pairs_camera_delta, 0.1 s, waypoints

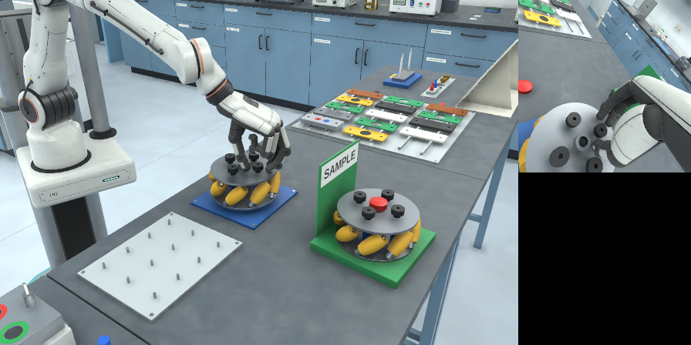R -2 -22 1082, 1 87 49, 100 -1 -1, 36, tips 18 37 176, 34 96 179, 8 93 177, -14 58 84, -31 57 76. Camera 616, -2 -87 -48

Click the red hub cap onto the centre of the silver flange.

position x=+0 y=-3 z=-1 rotation rx=+0.0 ry=-0.2 rz=+0.0 grip=-4 thumb thumb_x=+2 thumb_y=+2 thumb_z=+1 index index_x=+0 index_y=-3 index_z=-1 middle middle_x=+0 middle_y=+0 middle_z=+1 ring ring_x=+0 ring_y=+0 ring_z=+4 little little_x=+1 little_y=-1 little_z=+5
